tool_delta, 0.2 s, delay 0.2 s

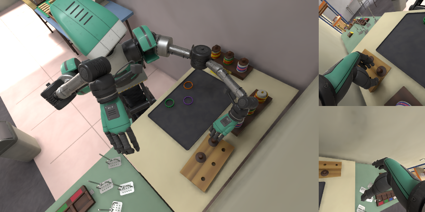R -191 514 220, 0 100 0, 25 0 -97, 96, tips 15 -12 123, 21 106 124, 4 106 125, -13 107 122, -28 104 102. L 122 869 343, 0 100 1, 90 -1 45, 41, tips 15 -19 124, 22 -74 126, 4 -74 125, -12 -75 121, -28 -77 109. Base. Camera 985, -17 85 50, 98 20 0

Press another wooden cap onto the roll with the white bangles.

R500500500 L495473556500499517501t500500500i500501499m500500500r500500500l500501501 B500500500
